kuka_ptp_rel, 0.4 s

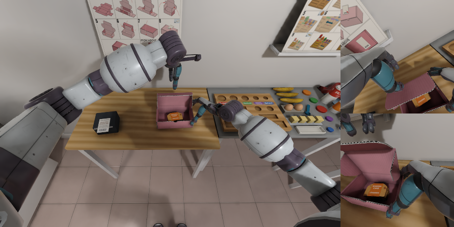R joints 30 43 -36 106 49 -43 48, 647 -126 65, -1 62 -79, 100 0 -1, 119, tips 22 -16 151, 30 129 154, 6 127 156. L joints 75 25 -65 102 37 -94 66, 712 -22 249, -7 0 -100, -100 -5 7, 50, tips 21 -22 154, 30 -93 154, 6 -93 155. Torso joints 547. Base. Head 0 52. Camera 132 0 719, 62 0 -79, 0 -100 0

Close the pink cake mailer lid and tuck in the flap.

R: GRIP(108.4)
L: PTP_REL {A1 -2.17, A2 1.22, A3 -1.70, A4 3.74, A5 -1.70, A6 -0.21, A7 2.88}
